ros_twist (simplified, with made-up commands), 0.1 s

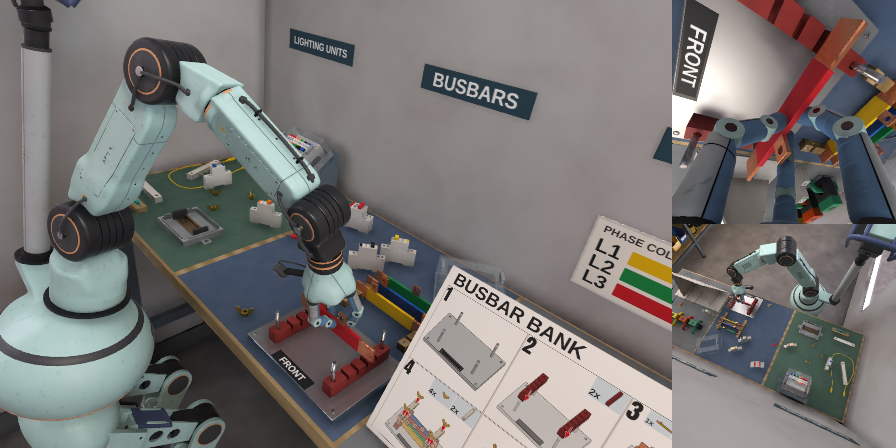R 236 -444 78, 24 0 -97, 97 2 24, 12, tips 0 -5 144, 15 12 147, -15 12 147. Base. Camera -229 -891 654, 61 62 -50, 74 -66 9

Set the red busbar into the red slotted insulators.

twist: {linear: {x: 0.002, y: 0.010, z: -0.020}, angular: {x: 0.09, y: 0.00, z: 0.00}}
gripper: {position: 0.000}
thumb: {thumb_x: 0.000, thumb_y: 0.000, thumb_z: 0.000}
index: {index_x: 0.000, index_y: 0.000, index_z: 0.000}
middle: {middle_x: 0.000, middle_y: 0.000, middle_z: 0.000}
cmd_vel: {linear: {x: 0.000, y: 0.000}, angular: {z: 0.00}}
